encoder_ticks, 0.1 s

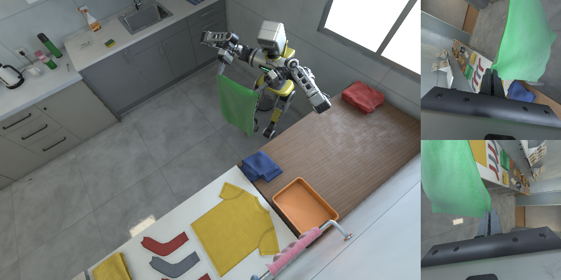R joints 132 45 -79 114 -97 87 -22, 440 -130 505, 83 14 -54, 54 0 84, 3. L joints 101 45 -44 115 80 -90 144, 442 134 505, 76 -42 -50, -54 0 -84, 3. Torso joints 374. Base. Camera 1130 520 1345, -31 -41 -86, -63 76 -14
3548,2558,1151,3347,948,3040,1796,3,3202,2566,1550,3352,2962,1019,3692,3,374,0,0,2048

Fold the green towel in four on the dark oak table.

3548,2556,1152,3346,948,3041,1795,4,3203,2566,1550,3353,2961,1019,3693,2,374,0,0,2118
